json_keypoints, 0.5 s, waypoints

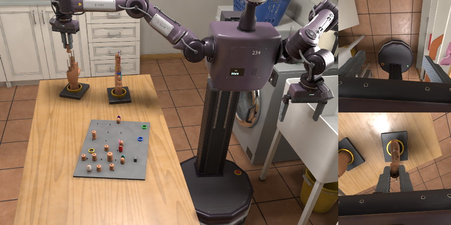R -79 -789 1145, 1 0 -100, -28 -96 0, 16. L 537 61 1184, 0 0 -100, 0 -100 0, 110. Base. Camera 1377 -495 1829, -80 11 -59, 9 99 6
{"right": {"points": [-80.2, -788.8, 1264.7, -74.4, -771.6, 1144.8, -84.2, -805.7, 1144.7]}, "left": {"points": [537.6, 60.7, 1304.5, 537.3, -4.1, 1184.3, 537.4, 125.9, 1184.6]}, "base": [0.0, 0.0, 0.000]}

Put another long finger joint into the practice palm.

{"right": {"points": [-79.4, -788.6, 1252.9, -76.0, -778.8, 1133.0, -81.5, -798.0, 1132.9]}, "left": {"points": [537.9, 60.6, 1304.2, 537.8, -4.3, 1184.2, 537.9, 125.7, 1184.3]}, "base": [0.1, 0.0, 0.001]}
